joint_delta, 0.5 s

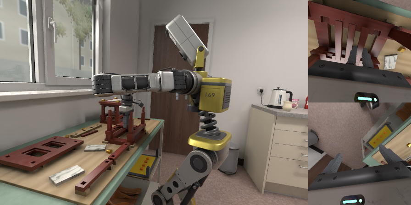R joints 101 87 -82 129 -78 104 -125, 300 -340 245, 0 0 -100, 20 98 0, 110. L joints 80 58 -91 121 79 -84 89, 371 216 98, 2 1 -100, -42 91 0, 17. Torso joints 377. Base. Camera -289 789 357, 62 -78 -13, -78 -62 5

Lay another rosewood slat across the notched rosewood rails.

R500499500499500500500500 L486497493492484512498483 B500500500
